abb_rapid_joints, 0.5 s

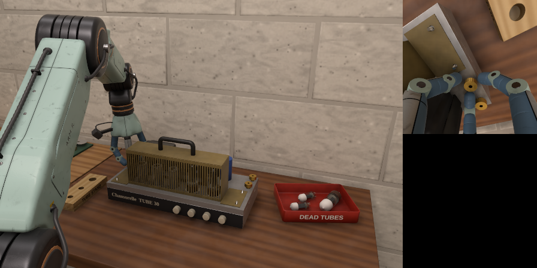R joints -22 41 69 -9 64 -9, 562 208 953, 1 -8 -100, 82 57 -4, 28, tips 0 -22 146, 19 11 146, -19 11 147. Torso joints 264. Base. Camera -232 -325 1408, 87 34 -37, 37 -93 0
MoveAbsJ [-21.9,40.8,68.6,-8.7,64.3,-8.9], vmax, fine, tool0;
g_MoveTo 28.3;
Set_thumb [0.0,-22.2,146.3];
Set_index [19.2,11.0,146.5];
Set_middle [-19.3,10.9,146.6];
Set_torso [264.4];
Set_base [0.0,0.0,0.0];

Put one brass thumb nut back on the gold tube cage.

MoveAbsJ [-21.9,40.7,68.6,-8.7,64.2,-8.9], vmax, fine, tool0;
g_MoveTo 2.6;
Set_thumb [0.0,-14.3,146.3];
Set_index [11.9,6.3,146.6];
Set_middle [-11.8,6.1,146.7];
Set_base [0.1,0.0,0.0];
